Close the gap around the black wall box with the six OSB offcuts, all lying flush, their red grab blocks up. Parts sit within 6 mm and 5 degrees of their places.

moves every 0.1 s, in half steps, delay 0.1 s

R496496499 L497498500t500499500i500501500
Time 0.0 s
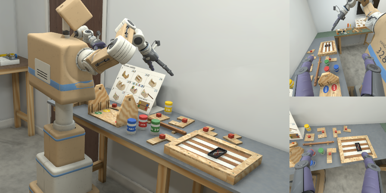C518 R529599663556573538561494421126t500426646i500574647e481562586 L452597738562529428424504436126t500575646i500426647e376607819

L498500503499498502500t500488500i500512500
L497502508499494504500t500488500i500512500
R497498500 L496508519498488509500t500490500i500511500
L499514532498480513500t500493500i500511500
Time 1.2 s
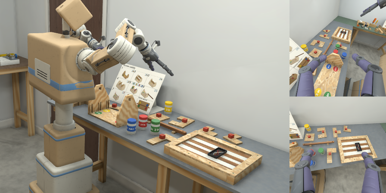C518 R529599663556573538561494421126t500426646i500574647e481562586 L455611759575550457462479410065t500546647i500464647e369601822

L506538546498468523500t500493500i500504500e506470502
L507538548498468523500t500489500e499456504
L506538546498470523500t500497499i500508498e507458500
L507540545497470525500t500489498i500519495e513464499
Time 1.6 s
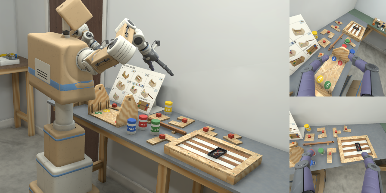C518 R529599663556573538561494421126t500426646i500574647e481561586 L457620770573562473488472405049t500534647i500469647e370595822

L506540542497470525500t500496499i500505499e518464499
L506542542497468525500t500498500i500494501e521462495
L506542542498468523500e522460494
L506544542498468523500e530466490
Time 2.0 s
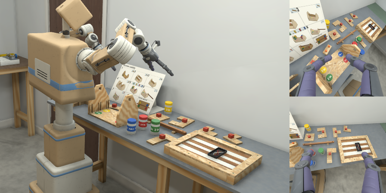C518 R529599663556573538561494421126t500426646i500574647e481562586 L459629779565574486515469406039t500530645i500475646e373588822

L506544539498468523500i500497501e534470488
L506546539497468525500e535468486
L506544536498470523500e539478484
L506546536498470523500e543486482
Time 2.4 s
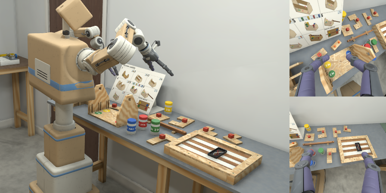C518 R529599663556573538561494421126t500426646i500574647e481562586 L461640788553585498541472413044t500530646i500470647e379581820

L505548534498468523500e544486480
L505548531497468525500e547486477
L504546528498468523500e550486472
L503548527498468523500e551498471
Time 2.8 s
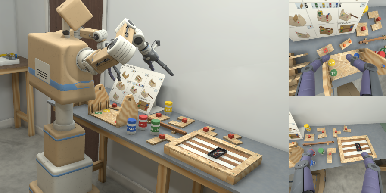C518 R529599663556573538561494421126t500426646i500574647e481561586 L462651795537593506564479426044t500530646i500470647e388578815

L501548526496470522500e554502467
L501548523495470524500e554504463
L501556523498470523500e558512458
L499566522498470523500e563526452
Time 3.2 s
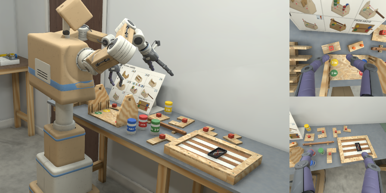C518 R529599663556573538561494421126t500426646i500574647e481561586 L463662801518598509582490443044t500530646i500470647e399577809

L496576519497476518500e548540461
L492584514499484512500
L487580508501490506500
L488562499
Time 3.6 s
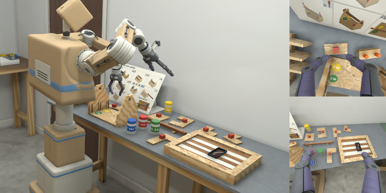C518 R529599663556573538561494421126t500426646i500574647e481562586 L462679804504599509590500457044t500530646i500470647e409586801

L489548495
L492528494
L494512495
hold
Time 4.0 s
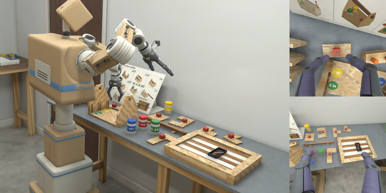C518 R529599663556573538561494421126t500426646i500574647e481562586 L461689804504599510591501458044t500530646i500470647e410593800

hold
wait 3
L494496501
L494494501
hold
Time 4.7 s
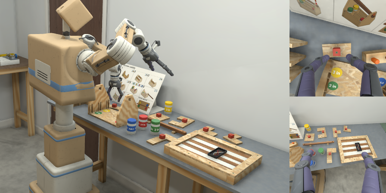C518 R529599663556573538561494421126t500426646i500574647e481562586 L460689804504599510590500457044t500530646i500470647e410593801

hold
L496498499
L496500499
L494506501
L496514502
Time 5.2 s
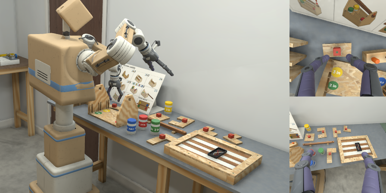C518 R529599663556573538561494421126t500426646i500574647e481562586 L460689804504599510590500457044t500530646i500470647e410593801

L496526505
L496536505
L498534503
L499526502t500495501i500506500
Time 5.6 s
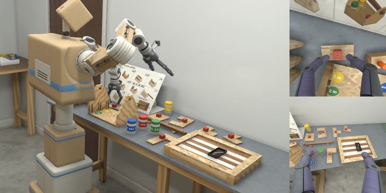C518 R529599663556573538561494421126t500426646i500574647e481562586 L460695805504599510591500457044t500530646i500470647e410597800

L499518502t500489501i500512500
L497510500t500488500i500512500
L494504501t500497499i500504499
Lt500490496i500515494
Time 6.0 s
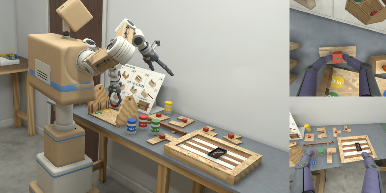C518 R529599663556573538561494421126t500426646i500574647e481562586 L460699805504599510591500457024t500520646i500480647e411600799

L497498500t500483493i500525489
Lt500476490i500532484
Lt500477490i500532484
Lt500477489i500533483
L497494500
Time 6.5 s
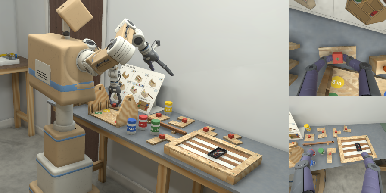C518 R529599663556573538561494421126t500426646i500574647e481562586 L460699805504599510590500457019t500518645i500482645e411600798

L499488502
L499480504
L504464508
L506446512
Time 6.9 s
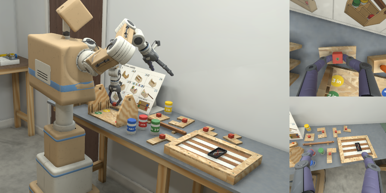C518 R529599663556573538561494421126t500426646i500574647e481562586 L461697806504599510590500457019t500518645i500482645e411599799

L509426514
L508416513
L507408510
L504406508
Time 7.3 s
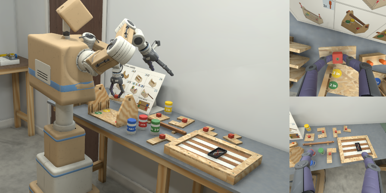C518 R529599663556573538561494421126t500426646i500574647e481562586 L463681808505599510590500457019t500518645i500482645e411590800

L501414506
L499426504
L499448502
L498468499
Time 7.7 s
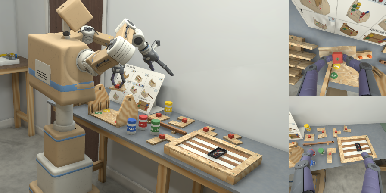C518 R529599663556573538561494421126t500426646i500574647e481562586 L464664810505599510591500458019t500518645i500482645e410579799

L496482499
hold
hold
hold
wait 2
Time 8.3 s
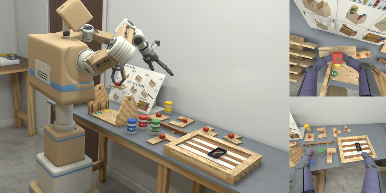C518 R529599663556573538561494421126t500426646i500574647e481562586 L464661810504599510590500457019t500518645i500482645e410577799

L496500499
hold
hold
hold
B500498498
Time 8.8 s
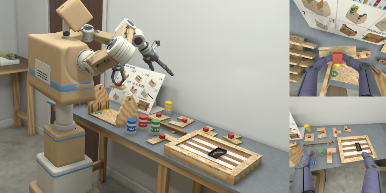C518 R529599663556573538561494421126t500426646i500574647e481562586 L464662810504599510590500457019t500518645i500482645e409577799

B500490493
B500480486
L502496494500500500500 B500469478
B499460472
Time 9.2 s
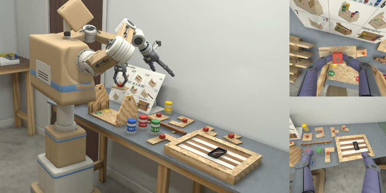C518 R531598655558573536559494419126t500426646i500574647e481562581 L471662804505599509589500455019t500518645i500482645e414577795

B499452466
B499446461
L496496499 B498441458
B498437456
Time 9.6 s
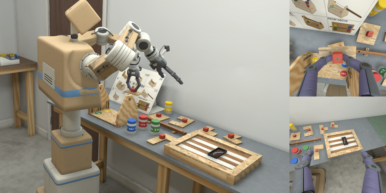C518 R540599624561573530550494414126t500426646i500574647e482562558 L495662778506599509584500446019t500518645i500482645e436577778

B498437455
B498439456
B498441458
B499446461
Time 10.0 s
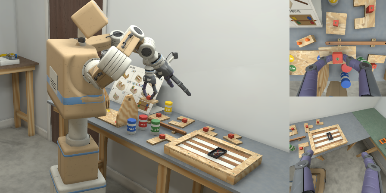C518 R545599584564573522538494408126t500426646i500574647e479562527 L521662743507599508576500435019t500518645i500482645e463577751

B499455467
B499462473
B500472480
B500483488
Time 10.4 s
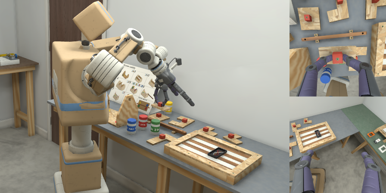C518 R546599557566573516530494405126t500426646i500574647e474561504 L537662717507599508570500429019t500518645i500482645e480577729

B500492494
B504494494
B512489486
B520482476
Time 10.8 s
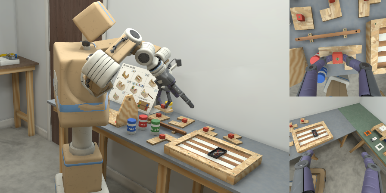C518 R545598551567573514527494404126t500426646i500574647e473561498 L541662712508599507568500427019t500518645i500482645e485577723

B526474466
B532467458
B537461452
B541457447
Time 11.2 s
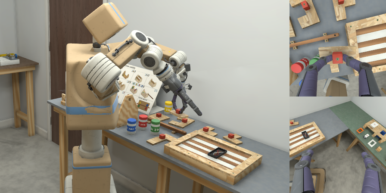C518 R552599532568573507517494402126t500426646i500574647e474562488 L564662692508599506560500420019t500518645i500482645e507577710

B542455444
B542455444
B541456445
B540457446
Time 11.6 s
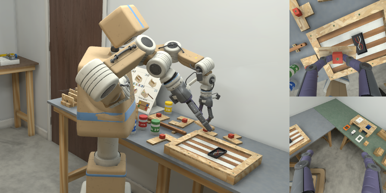C518 R558599500568573496501494400126t500426646i500574647e473562471 L595662656509599505546500411019t500518645i500482645e541577685

B536461451
B531467459
B525475468
B519481476
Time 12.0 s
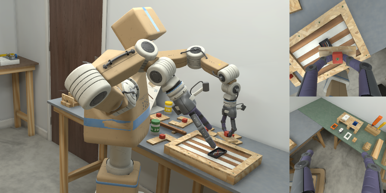C518 R557599474567573487487494401126t500426646i500574647e469562456 L616662623510599504534501406019t500518645i500482645e567577658

B511489486
R496496505
hold
hold
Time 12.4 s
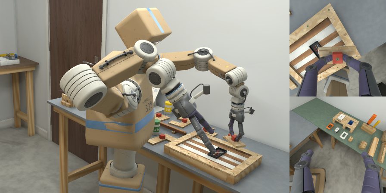C518 R557599468566573485484494402126t500426646i500574647e467561452 L621662615510599503530500405019t500518645i500482645e576577649

hold
hold
hold
hold
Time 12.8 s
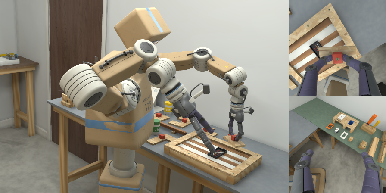C518 R557599468566573485484494402126t500426646i500574647e468562451 L620662615510599503530500405019t500518645i500482645e575577648

hold
hold
hold
L494504501500496500500
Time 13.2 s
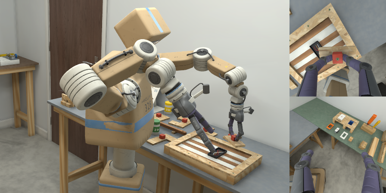C518 R557599468566573485484494402126t500426646i500574647e467562451 L620662615510599503530500405019t500518645i500482645e575577648

L490514497500490500500
L485526494499480502500e500510493
L480538490497472500500
L475544487497466500500
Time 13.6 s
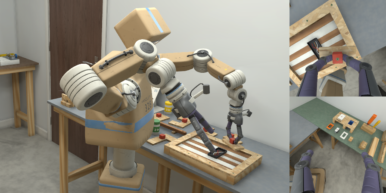C518 R557599468566573485484494402126t500426646i500574647e467562451 L618666614509600504540500409019t500518645i500482645e576578648

L472548487499464502500
L472548487499464502500
L473546485499466502500
L478540489499470502500
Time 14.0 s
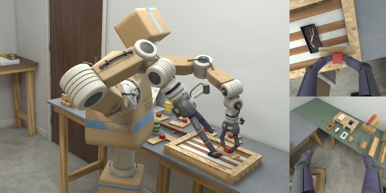C518 R557599468566573485484494402126t500426646i500574647e467562451 L613677611507600505563500422019t500518645i500482645e576586645

L482534491498476499500
L488524496498484499500
L493516500
L494508501500498500500
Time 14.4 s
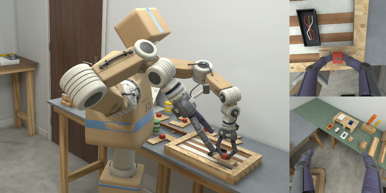C518 R557599468566573485484494402126t500426646i500574647e467562451 L610684609506600505574499433019t500518645i500482645e576592644

hold
L498498503
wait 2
L498502503
L496506505
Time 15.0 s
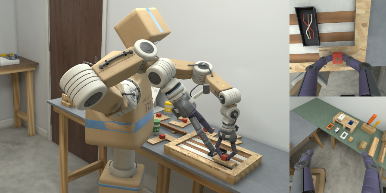C518 R557599468566573485484494402126t500426646i500574647e467562451 L610685609506600506574499433019t500518645i500482645e576593643

L498508503
L498508503
L497510500
L497510500t500479490i500530486
